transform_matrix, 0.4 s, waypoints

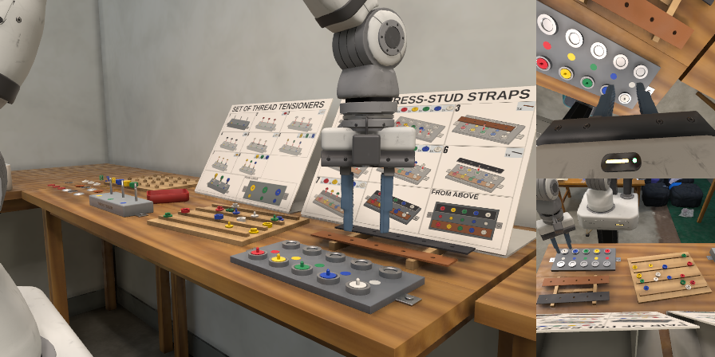R 500 -78 82, 0 0 -100, 58 -82 0, 34. Camera 65 -409 212, 63 77 -13, 77 -64 -2
matrix: 0.816 0.578 -0.003 0.500 0.578 -0.816 -0.002 -0.078 -0.004 0.000 -1.000 0.082; gripper: 0.034

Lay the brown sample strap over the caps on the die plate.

matrix: 0.454 0.891 0.000 0.552 0.891 -0.454 -0.003 -0.051 -0.003 0.002 -1.000 0.080; gripper: 0.043
